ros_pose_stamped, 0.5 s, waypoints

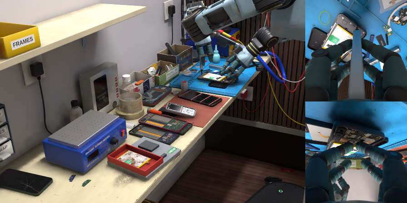R 379 -23 41, 54 47 -70, -66 75 -1, 3, tips 17 -12 129, 19 7 127, -19 17 131, -19 -16 131. L 482 -25 81, -14 -13 -98, 77 -64 -3, 7, tips 19 13 131, 19 -10 131, -19 -3 129, -19 7 131. Base. Camera -528 1255 645, 66 -62 -42, -70 -71 -5
right_pose: {position: {x: 0.3786, y: -0.0226, z: 0.0411}, orientation: {x: -0.326, y: 0.863, z: 0.134, w: 0.363}}
right_gripper: {position: 0.0027}
right_thumb: {thumb_x: 0.0172, thumb_y: -0.0116, thumb_z: 0.1288}
right_index: {index_x: 0.0186, index_y: 0.0073, index_z: 0.1269}
right_middle: {middle_x: -0.0186, middle_y: 0.0167, middle_z: 0.1305}
right_ring: {ring_x: -0.0186, ring_y: -0.0165, ring_z: 0.1306}
left_pose: {position: {x: 0.4824, y: -0.0249, z: 0.0809}, orientation: {x: 0.900, y: 0.424, z: -0.093, w: 0.029}}
left_gripper: {position: 0.0067}
left_thumb: {thumb_x: 0.0190, thumb_y: 0.0125, thumb_z: 0.1307}
left_index: {index_x: 0.0186, index_y: -0.0104, index_z: 0.1310}
left_middle: {middle_x: -0.0186, middle_y: -0.0031, middle_z: 0.1286}
left_ring: {ring_x: -0.0186, ring_y: 0.0068, ring_z: 0.1307}
base: {forward: 0.0000, left: 0.0000, turn_left: 0.000}

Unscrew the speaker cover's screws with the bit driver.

right_pose: {position: {x: 0.3793, y: -0.0236, z: 0.0328}, orientation: {x: -0.325, y: 0.865, z: 0.135, w: 0.359}}
right_gripper: {position: 0.0178}
right_thumb: {thumb_x: 0.0182, thumb_y: -0.0174, thumb_z: 0.1312}
right_index: {index_x: 0.0186, index_y: 0.0166, index_z: 0.1310}
right_middle: {middle_x: -0.0186, middle_y: 0.0162, middle_z: 0.1306}
right_ring: {ring_x: -0.0186, ring_y: -0.0160, ring_z: 0.1308}
left_pose: {position: {x: 0.5067, y: -0.0256, z: 0.0759}, orientation: {x: 0.466, y: 0.879, z: -0.062, w: 0.081}}
left_gripper: {position: 0.0000}
left_thumb: {thumb_x: 0.0184, thumb_y: -0.0029, thumb_z: 0.1241}
left_index: {index_x: 0.0196, index_y: 0.0135, index_z: 0.1180}
left_middle: {middle_x: -0.0186, middle_y: 0.0149, middle_z: 0.1178}
left_ring: {ring_x: -0.0186, ring_y: -0.0149, ring_z: 0.1183}
base: {forward: -0.0001, left: 0.0000, turn_left: 0.000}
